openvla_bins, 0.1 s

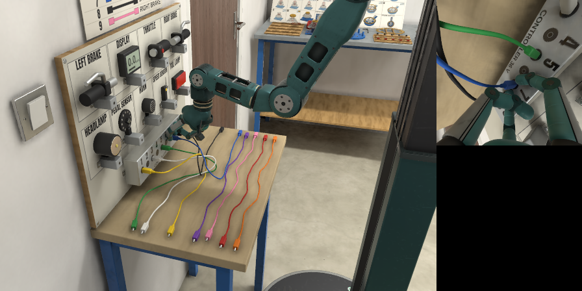R -141 -26 1282, -64 56 53, -72 -68 -14, 31, tips 0 29 105, 19 11 149, -18 10 149. Base. Camera 1511, 0 -87 -50

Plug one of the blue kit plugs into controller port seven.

128 128 128 128 128 128 63 128 128 129 126 127 128 130 127 128 128 128 128
